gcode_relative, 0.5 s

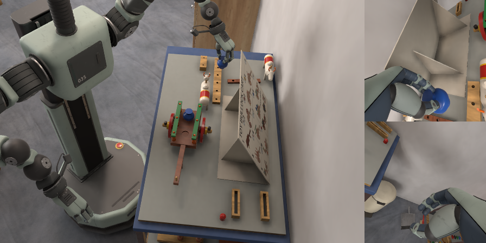R 469 -333 185, 8 0 -100, 99 9 8, 24, tips 13 21 105, 20 57 105, 6 58 105, -8 34 55. L 374 464 202, 1 3 -100, -100 6 -1, 14, tips 12 -23 105, 20 -48 106, 5 -52 105, -8 -35 49. Base. Camera 963 -479 1171, -40 48 -78, 75 66 2

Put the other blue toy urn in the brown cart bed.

T1 G91 G1 X0.0 Y-0.3 Z-0.1
T2 G91 G1 X15.1 Y-119.6 Z0.2 A0.2 B-1.0 C-10.8 S0.3
T2 M100 (thumb) -0.2 1.5 0.0
